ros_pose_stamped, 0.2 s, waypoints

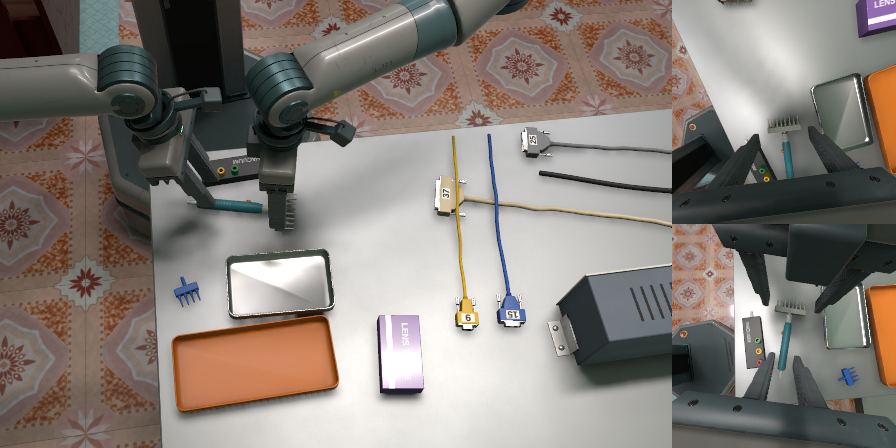R 541 -73 62, 10 27 -96, 94 -35 0, 33. L 581 31 63, 0 0 -100, 94 -34 0, 88. Camera 1102 -113 1020, -42 20 -89, 30 95 7
right_pose: {position: {x: 0.5413, y: -0.0728, z: 0.0617}, orientation: {x: -0.812, y: -0.564, z: -0.121, w: 0.085}}
right_gripper: {position: 0.0330}
left_pose: {position: {x: 0.5810, y: 0.0314, z: 0.0628}, orientation: {x: -0.819, y: -0.574, z: 0.002, w: 0.001}}
left_gripper: {position: 0.0878}

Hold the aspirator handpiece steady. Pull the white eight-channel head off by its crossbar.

right_pose: {position: {x: 0.5409, y: -0.0723, z: 0.0605}, orientation: {x: -0.815, y: -0.560, z: -0.122, w: 0.084}}
left_pose: {position: {x: 0.5809, y: 0.0309, z: 0.0599}, orientation: {x: -0.824, y: -0.566, z: 0.002, w: 0.001}}
